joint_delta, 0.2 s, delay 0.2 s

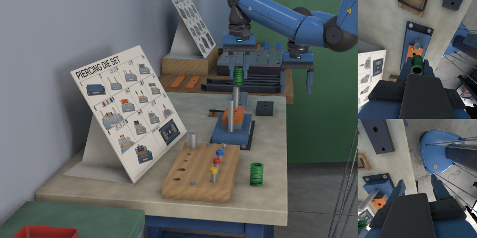R joints -26 -21 125 0 -103 122, 280 -121 112, 0 0 -100, -99 11 0, 70. L joints -35 21 90 0 -111 -59, 466 -58 175, 0 0 -100, -100 7 0, 30. Torso joints 835. Base. Camera 579 1573 513, 4 -96 -28, -100 -4 -1

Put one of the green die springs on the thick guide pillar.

R499500500500500501500 L472529434501537487470 B500500500
